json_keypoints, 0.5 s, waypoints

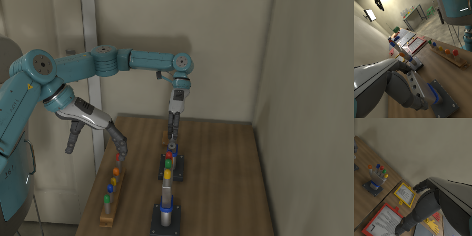R 437 -174 1209, 0 0 -100, 100 0 0, 96, tips 15 -12 123, 21 106 124, 4 106 125. L 593 279 988, -3 0 -100, 1 100 0, 88, tips 16 1 124, 24 -103 125, 6 -101 125. Camera 627 -861 1735, -2 85 -53, 100 5 4
{"right": {"points": [436.6, -174.3, 1329.4, 378.5, -174.3, 1209.4, 494.5, -174.3, 1209.3], "thumb": [15.0, -12.0, 123.1], "index": [21.2, 105.6, 124.3], "middle": [4.0, 106.3, 125.3]}, "left": {"points": [596.1, 279.0, 1108.2, 593.3, 332.6, 988.1, 592.5, 225.0, 988.3], "thumb": [15.6, 0.7, 124.3], "index": [23.8, -103.0, 124.9], "middle": [6.2, -100.8, 125.2]}}

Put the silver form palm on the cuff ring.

{"right": {"points": [436.5, -173.7, 1329.5, 378.5, -173.8, 1209.5, 494.5, -173.5, 1209.5]}, "left": {"points": [594.9, 279.0, 1121.1, 593.2, 336.9, 1001.0, 592.4, 220.9, 1001.1], "thumb": [15.3, 8.1, 123.5], "index": [23.5, -105.8, 124.4], "middle": [6.2, -105.8, 125.4]}}
